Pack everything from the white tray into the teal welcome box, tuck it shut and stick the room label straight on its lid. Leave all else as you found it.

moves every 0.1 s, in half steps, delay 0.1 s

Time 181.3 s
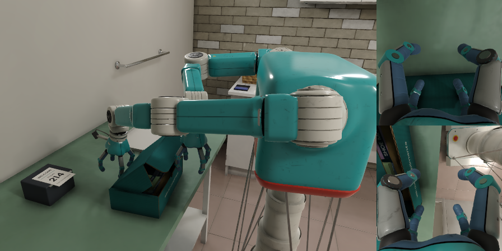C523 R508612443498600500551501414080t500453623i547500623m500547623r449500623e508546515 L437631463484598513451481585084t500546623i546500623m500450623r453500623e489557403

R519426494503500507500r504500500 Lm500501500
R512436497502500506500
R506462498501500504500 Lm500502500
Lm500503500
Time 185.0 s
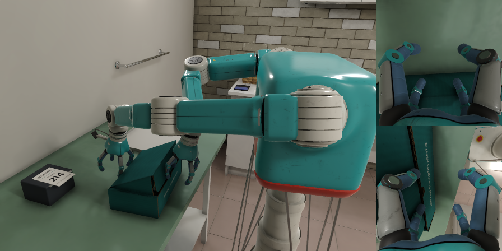C523 R495627447480598505550514414081t500452624i547500623m500547623r453500624e508552514 L436631463484598513451481585079t500546623i546500623m500454623r454500624e489557403

R498500501t500502500i495500500m500495500r504500500 Lm500496499r496500499
R498500501t500507499i488500499m500488499r511500499
Rt500512498i483500498m500483498r516500498
Rt500508499i491500499m500491499r510500499
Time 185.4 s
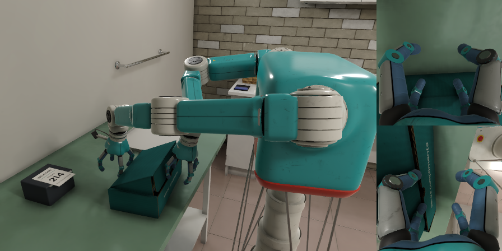C523 R494627447480598505550514414070t500457623i540500623m500540623r460500623e508553513 L436631463484598513451481585080t500546623i546500623m500453623r453500623e489557403

Rt500501500i499500500m500499500r501500500 Lm500497500
Rt500496501i506500501m500506501r494500501
Rt500495501i508500501m500508501r492500501
Rt500494501i508500501m500508501r491500501
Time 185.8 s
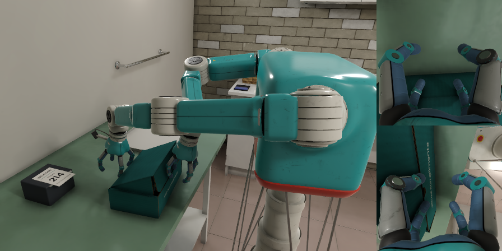C523 R494627447480598505550514414062t500462623i536500623m500537622r466500622e508553513 L436631463484598513451481585081t500546623i546500623m500452623r452500623e489557403

R498498501r491500500 Lr498500500
R498500501t500495500i504500500m500504500r492500500 Lm500498500
R498502501i503500500 Lm500499501
R500504500m500502500r493500501
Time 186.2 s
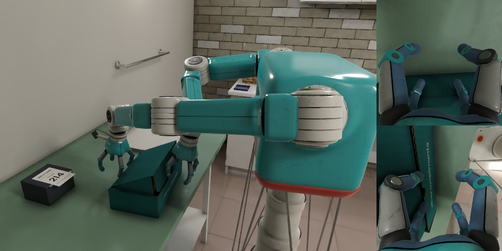C523 R494627447480598505550514414072t500458623i543500623m500543623r462500622e508553513 L436631463484598513451481585081t500546623i546500623m500452623r453500623e489557403

R502504499r493500501
R504506500500500500500i501500500 Lr498500500
R508506499t500497500m500501500r493500501
R514504497 Lm500500499r499500500
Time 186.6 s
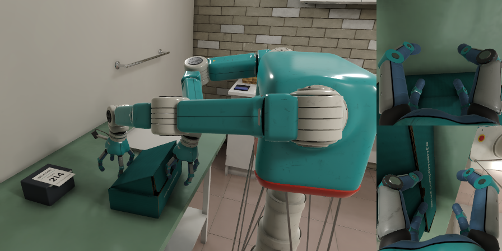C523 R495628447479598505549515414074t500457623i545500623m500544623r461500622e508553513 L436631463484598513451481585081t500546623i546500623m500452624r453500623e489557403

R518502497i501500500
R520496496 Lm500501499
R521486494m500501500
R519474493t500499500i502500500m500502500r498500500
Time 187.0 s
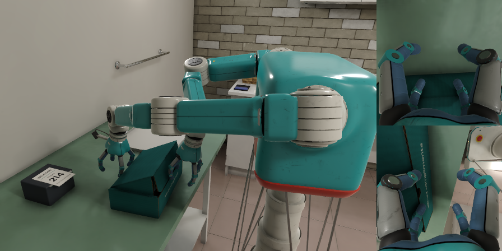C523 R499627446479598505549515414077t500455623i545500623m500545623r455500623e508553513 L437631463484598513451481585080t500546623i546500623m500453623r452500623e489557403

R512480497
Lr500500501
hold
R502496499 Lr501500500
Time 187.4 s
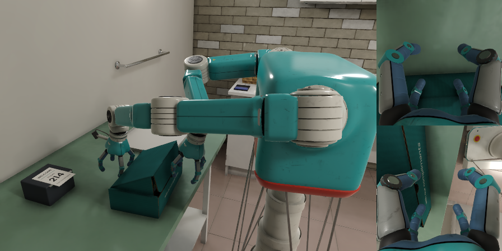C523 R500625446480598505550515414079t500454623i547500623m500546623r454500623e508552513 L437631463484598513451481585080t500546623i546500623m500453623r452500624e489557403

R502478499
R502452499499500496500
R502432499500500494500
R500424500500502494500
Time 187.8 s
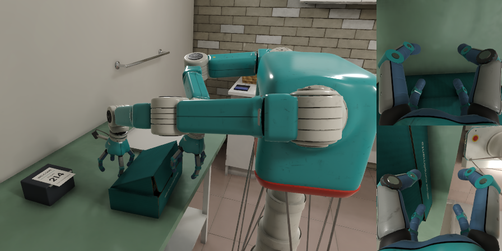C523 R500618446482598504550513414079t500454623i547500623m500546623r454500623e508549513 L437631463484598513451481585080t500546623i546500623m500453623r453500623e489557403

R490432502498500494500
R474452506498500494500
R460474512499500492500
R448492515499500492500
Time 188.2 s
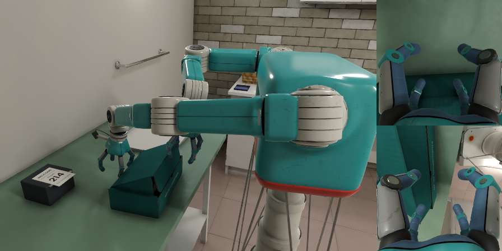C523 R495605447487599503550509414079t500454623i547500623m500546623r454500623e508541517 L437631463484598513451481585080t500546623i546500623m500453623r453500623e489557403

R460510512
R483520505499500498500
R498524501
R502522499
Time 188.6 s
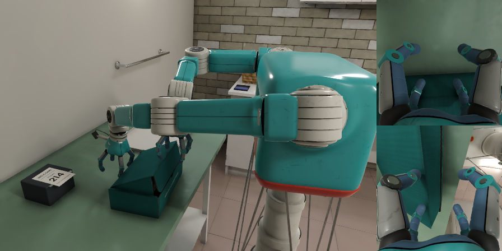C523 R489609448490599503550507414079t500454623i547500623m500546623r454500623e508544517 L437631463484598513451481585080t500546623i546500623m500453623r453500623e489557403

R504514499
hold
hold
R504514499
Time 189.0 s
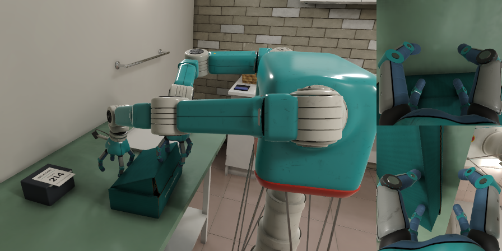C523 R489611448489599503550508414079t500454623i547500623m500546623r453500623e508545517 L437631463484598513451481585080t500546623i546500623m500453623r453500623e489557403

R507528497
R507534497
R507532497r500500501
R507532497 L494498500501500504500
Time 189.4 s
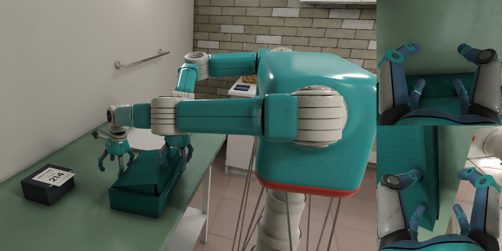C523 R490618448489599503550508414079t500454623i547500623m500546623r453500623e508550516 L437631463484598513451481585080t500546623i546500623m500453623r453500623e489557403

R507532497 L487498499505500507500
R507532497 L483494496505500507500
R507530497 L483486494504498505500
R506516498 L485466495501498502500
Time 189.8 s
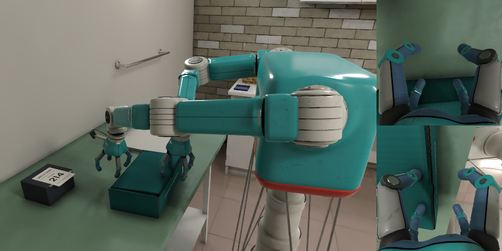C523 R491625447490599503550508414079t500454623i547500623m500546623r453500624e508553516 L433631463480597515452477585080t500546623i546500623m500453623r453500623e489557402

R504498499 L488444492497500497500
R504470499 L486424486496500495500
R502444499e496462506 L487416484496500495500
R500438500r500500499 L490428487497500497500
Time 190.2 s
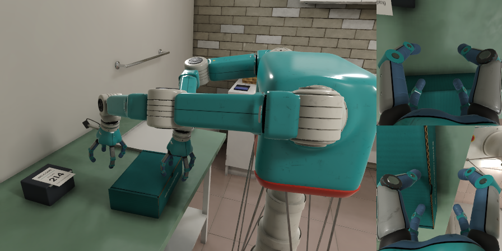C523 R492620447490599503550507414079t500454623i547500623m500546623r453500624e508551516 L429616460483598513451480585080t500546623i546500623m500453623r453500623e487549401

R502446499 L494448491
R503468501 L499472496
R503488501 L499490498
hold
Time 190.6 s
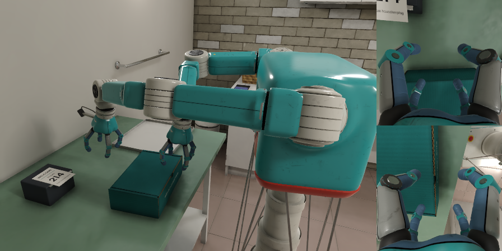C523 R492614447490599503550508414079t500454623i547500623m500546623r453500623e508546516 L428609459483598512451481585080t500546623i546500623m500453623r453500623e486545400

hold
B499500501
B495500511
B487500528
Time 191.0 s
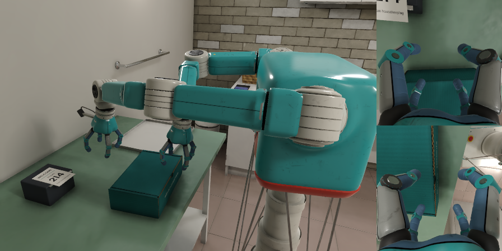C523 R492614447490599503551508414079t500454623i547500623m500546623r453500623e508546516 L428609459483598512451481585080t500546623i546500623m500453623r453500623e487545400

R503496497 L505494496500500500500 B481500540
B481502541
B486503534
hold
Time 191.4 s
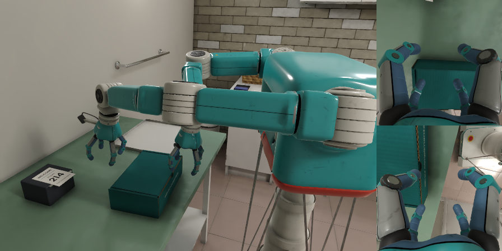C523 R500613438489599502558508419079t500454623i547500623m500546623r453500623e508546510 L435608444482598510443481580080t500546623i546500623m500453623r453500623e497545392

hold
R501498502
L505494502
hold
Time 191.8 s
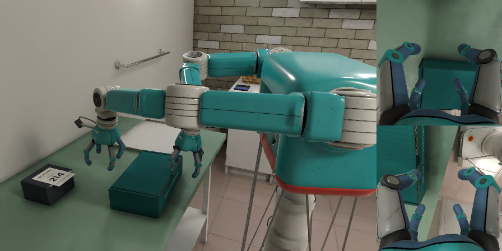C523 R500614436490599502561508421079t500454623i547500623m500546623r453500623e507546507 L435609440482598510441481578080t500546623i546500623m500453623r453500623e500545389

hold
hold
hold
hold
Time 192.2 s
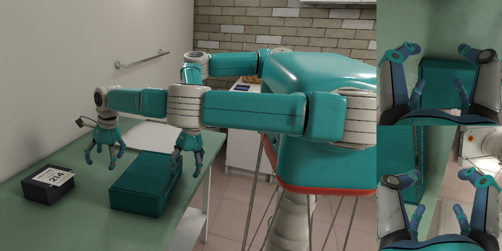C523 R500613436490599501561508421079t500454623i547500623m500546623r453500623e507546507 L435609440482598510441481578080t500546623i546500623m500453623r453500623e500545389

R494482528500502500500t500506500i494500500m500494500r506500500 L492492497503502514500t500494500i494500500m500506500r506500500 B500500500
R481468559499504498500t500512500i488500500m500488500r512500500 L478490494507504529500t500488500i488500500m500512500r512500500
R475454583499504496500t500512500i488500500m500488500r512500500 L471486492511504543500t500488500i488500500m500512500r512500500
R471448598499504496500t500512500i488500500m500488500r512500500 L467486492512506551500t500488500i488500500m500512500r512500500
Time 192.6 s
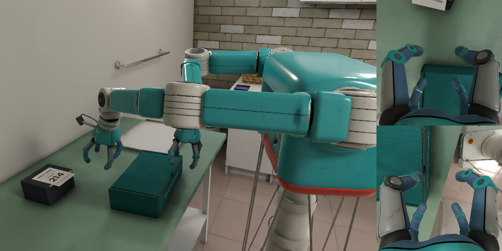C523 R497608447491600501559506419061t500464623i538500623m500538623r462500623e509543518 L431607439463592515447466578062t500537623i538500623m500462623r462500623e498541379

R468446603500506496500t500512500i488500500m500488500r512500500 L459486490511508554500t500488500i488500500m500512500r512500500
R470444603500506496500t500512500i488500500m500488500r512500500 L457486489509510555500t500495500i489500500m500511500r511500500
R469444601500506496500t500505500i492500500m500493500r510500500 L455486490507512555500t500495500i494500500m500504500r506500500
R468444603500506496500t500504500i494500500m500495500r505500500 L453486491504510552500t500497500i496500500m500504500r504500500
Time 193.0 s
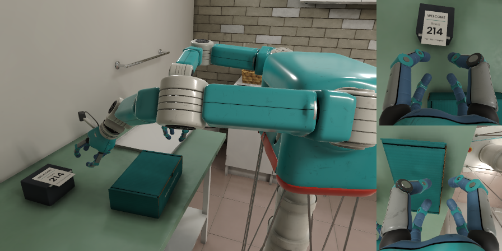C523 R490597467494600501556504417037t500476623i527500623m500527623r473500623e513538534 L421605437434572523468446578042t500528623i527500623m500473623r473500623e497538372

R468446603500504496500t500501500i498500500r501500500 L462490492502508542500t500496499i496500498m500503499r504500498
R469446601499504496500t500507497i490500496m500490496r508500496e543470558 L472490494501506530500t500498500i499500500m500502500r502500500
R469444601499506496500t500501500i498500500m500498500r502500500e542470550 L486492497502502516500
R472446597500506496500t500505498i491500497m500492497r508500497 L497494499500500506500
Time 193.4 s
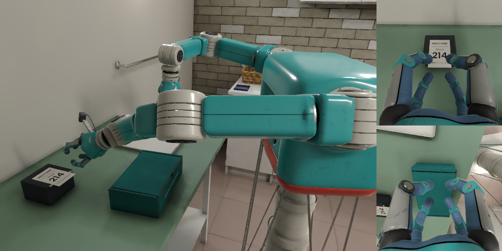C523 R481584492497600500552501415025t500481622i519500622m500519621r480500621e525530552 L413603436418550528489439578036t500524623i524500623m500475623r476500623e497545368

R478456580500504496500t500509496i487500494m500487494r513500494
R482468557501504497500t500498501i503500501m500502501r498500501
R490482530r494500503
R499492509500500500500
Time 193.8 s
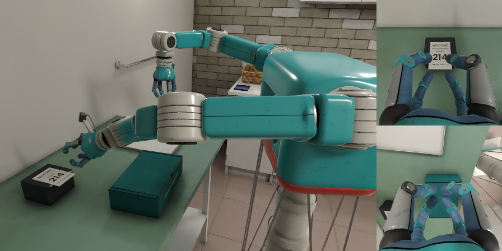C523 R477578505500600500550500413018t500483621i514500620m500514620r485500620e529528556 L413603435418550528489439578036t500524623i525500623m500475623r476500623e497545368

Rm500505502
hold
R502500499 L502498499
R501508497e496526500 L502508499e499536487
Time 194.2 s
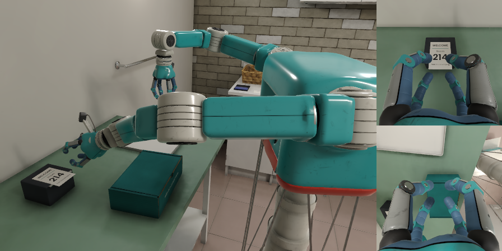C523 R477577506500600500550500414030t500478623i521500623m500521623r479500623e529528556 L413603435418550528489439578036t500524623i525500623m500475623r476500623e497545369

R502524499e492560501 L503524501e502574478
R502538499e492578501 L501540497e504594479
R502544499e492576501 L500544500e506592487
R502542499e494570500 L503544501e505582491
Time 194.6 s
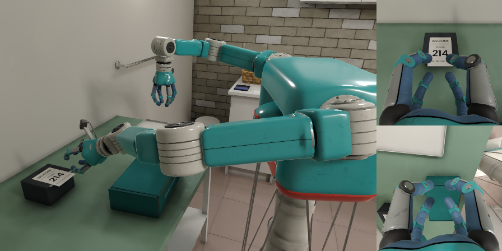C523 R477584505500600500551500414030t500478623i522500623m500522623r479500623e528538557 L413610435418550528489439578036t500524623i525500623m500475623r476500623e497558365

R502536499e493564499 L502538499500500500500e503572492
R502536499e493562499 L502536499e503568492
R502536499e493562499 L502534499e504568494
R503530501e493558499 L503528501e504566494
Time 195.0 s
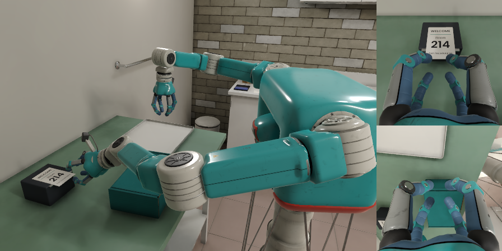C523 R476595505500600500550500414030t500478623i522500623m500522623r479500623e526557557 L413620435418550528489439578036t500524623i525500623m500475623r476500623e499579363

R503518501e492552497 L503518501e502558495
R502504499e494532496 Le503538497
Re497512497
L502494499
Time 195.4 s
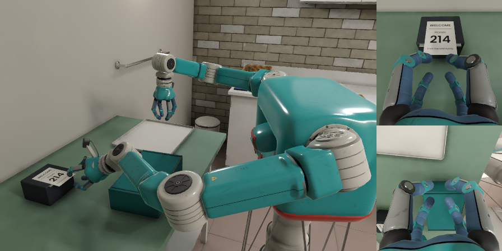C523 R476597505500600500550500414030t500478623i522500623m500522623r479500623e525564556 L413623435418550528489439578036t500524623i525500623m500475623r476500623e499587362

hold
hold
L483512507501500504500
L467524513502502506500
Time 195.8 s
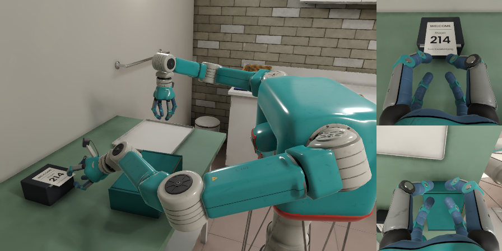C523 R477597505500600500550500414030t500478623i522500623m500522623r479500623e525564556 L412623435418550528489439578036t500524623i525500623m500475623r476500623e499587362

L462522518501502504500
L463510515500500504500
L467502513
L472496511
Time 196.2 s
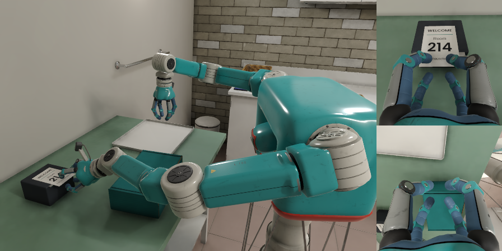C523 R477597505500600500551500414030t500478623i522500623m500522623r479500623e525564556 L404628439416547529492438578036t500524623i525500623m500475623r476500623e500588373

L485496506
hold
hold
L502496499
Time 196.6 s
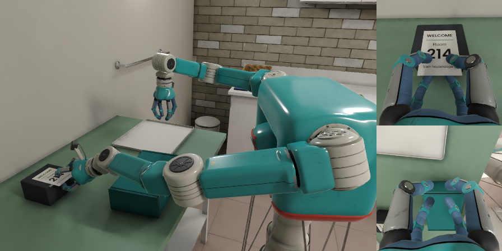C523 R477597505500600500551500414030t500478623i522500623m500522623r479500623e525564556 L400628440416547529492438578036t500524623i525500623m500475623r476500623e500587380

Lt500496500i495500500m500504500r505500500
Lt500495500
Lt500495500i494500500m500504500r506500500
Lt500495500i494500500m500505500r506500500
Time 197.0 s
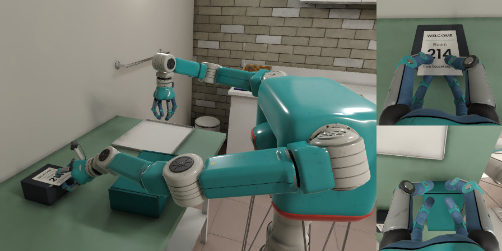C523 R477597505500600500551500414030t500478623i522500623m500522623r479500623e525564556 L400628440416547529492438578028t500520623i520500623m500479623r480500623e500587380

Lt500495500i494500500r506500500
Lt500495500i494500500m500505500r506500500
Lt500495500i494500500m500505500r506500500
Lt500495500i494500500m500505500r506500500
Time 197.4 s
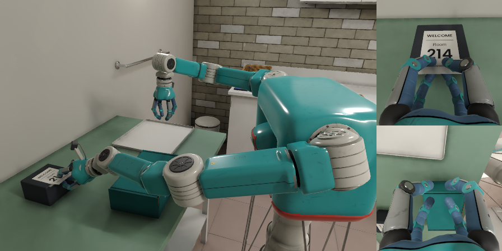C523 R477597505500600500550500414030t500478623i522500623m500522623r479500623e525564556 L400628440416547529492438578017t500514623i514500624m500483623r487500624e500587380

Lt500495500i494500499m500505500r506500499
Lt500495500i494500499m500505500r507500499
Lt500495500i494500500m500505500r506500500
Lt500499500i495500500m500505500r502500500
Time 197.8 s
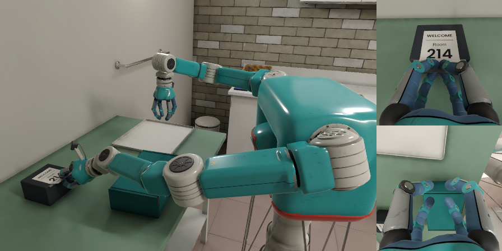C523 R477597505500600500550500414030t500478623i522500623m500522623r479500623e525564556 L400628440416547529492438578007t500509624i509500624m500489623r492500624e500587380

Li500500499m500505500r500500499
Lm500506500
Lt500496498i494500497m500504498r507500497
Lt500492496i488500495m500507495r512500494
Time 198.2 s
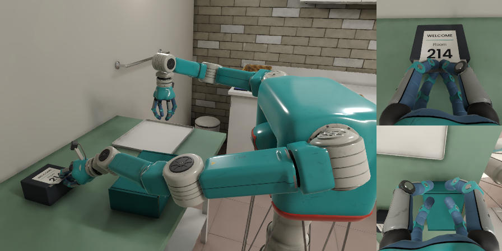C523 R477597505500600500551500414030t500478623i522500623m500522623r479500623e525564556 L400628440416547528492438578004t500509624i508500623m500492625r492500624e500587380

Lt500490495i486500494m500510493r514500493
Lt500492496i488500494m500509494r512500494
Lt500494497i491500495m500506496r510500495
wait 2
L509492496m500507496
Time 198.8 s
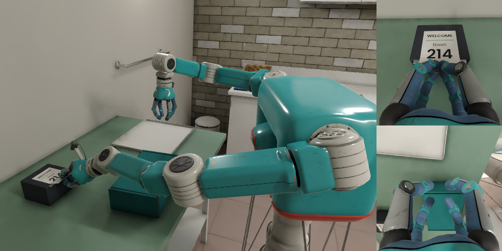C523 R477597505500600500551500414030t500478623i522500623m500522623r479500623e525564556 L400628440416547529492438578002t500507623i507500624m500492623r493500624e500587380

L515486494
L521478494499500498500i489500494m500508495r511500494
L519466493499500496500m500508496
L514444497500500494500t500493496
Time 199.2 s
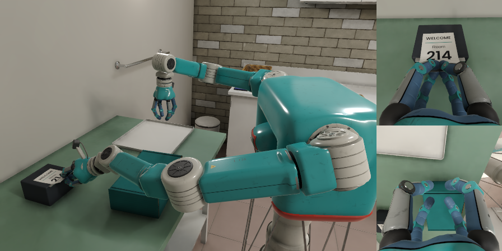C523 R477597505500600500551500414030t500478623i522500623m500522623r479500623e525564556 L404625439417548528491438578002t500507623i507500624m500492622r493500624e499586373

L512424497498500490500m501508496
L522418500496500489500
L536420503496500489500
L562442510496498491500r512500493
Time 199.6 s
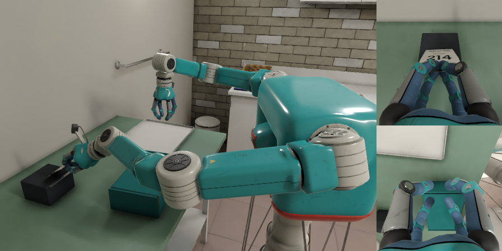C523 R477597505500600500551500414030t500478623i522500623m500522623r479500623e525564556 L406611439420553528488440579002t500507623i507500624m500492623r493500624e497578369

L586466515498496494500m501508495
L601484520i488501494m501509495r513500493
L607492524502496499500m501509495
L609498525m501508496
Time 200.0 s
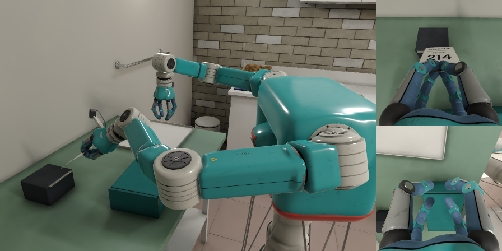C523 R477597505500600500550500414030t500478623i522500623m500522623r479500623e525564556 L426603442422557525483442580002t500507623i507500624m500492622r494500624e496575362

L610498527500496500500
L609498525e500500511
L609498525500496500500i489501494m501509495e500502522
L607496524500496500500i489501494m501509495e500504528
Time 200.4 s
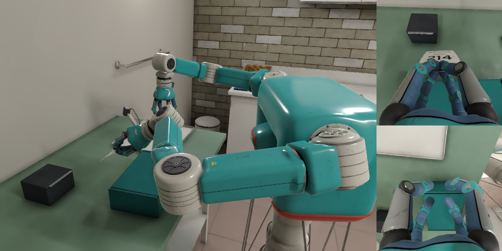C523 R477597505500600500550500414030t500478623i522500623m500522623r479500623e525564556 L448603447421557523481442579002t500507623i507500624m500492623r494500624e496576363

L604498523500496500500i489501494m501508496e498482538
L583496518i489501494m501508496r513500492e496464534
L559496513i489501494m502508496e498470527
L530498505i489501494m502508496e499482513
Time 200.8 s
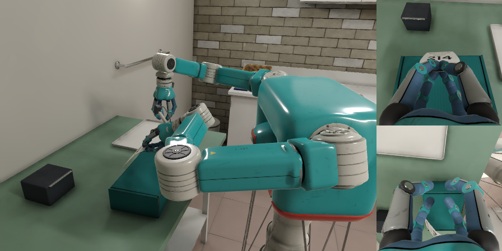C523 R477597506500600500550500414030t500478623i522500623m500522623r479500623e525564556 L470603452421557521479442579002t500507623i507500624m500492623r494500624e496571371

L510498503i489501494m502508496
Li489501494m502508496
Li489501494m502508496
L502500499i489501494m502508496
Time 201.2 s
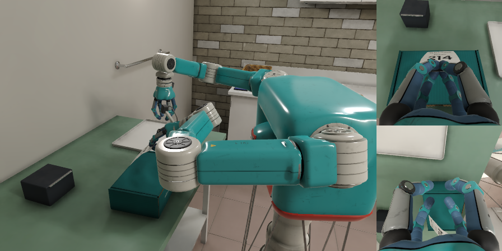C523 R477597505500600500551500414030t500478623i522500623m500522623r479500623e525564556 L473603453421557521479442579002t500507623i507500624m500492623r494500624e496570372

L504516499494500502500i489501494m502508496e500492504
R500498496 L506534500491500504500i489501494m502508496e500482515
R491508471e484492483 L508534499493500503500i489501494m502508496r514501492e500480515
R479518444e470478463 L509530496i489501494m502508496e499486509
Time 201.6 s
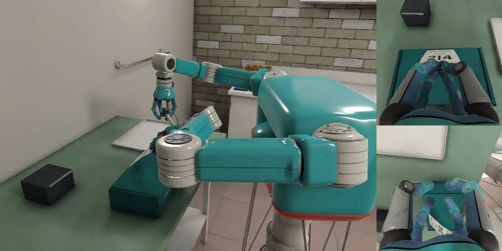C523 R477598505500600500551500414030t500478623i522500623m500522623r479500623e525564556 L473607453420557519480445581002t500507623i507500624m500492623r494500624e496568373

R467524418e457482442 L510524494i489501494m502508496r514501492e500496506
R461530404e447502422 L514522497i489501494m502508496r514501492
R459536398e446514410 L514522498i489501494m502508496r514501492
R459536398 L514522497t501493496i489501494m502508496r514501492
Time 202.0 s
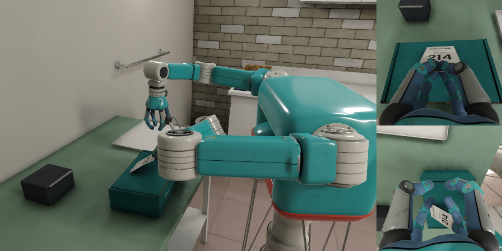C523 R470603489500600500550500414030t500478623i522500623m500522623r479500623e516562544 L475614452420557518480446582002t500507623i507500624m500492623r494500624e496567375

R459534398 L514522497t501493496i489501494m502508496r514501492e501510502
R462534399 L514524497t501493496i489501494m502508496r514501492e500502506
R473540416 L512524497i489501494m502508496r514501492e500500506
R486546434 L510520498i489501494m502508496r514501492e501498508
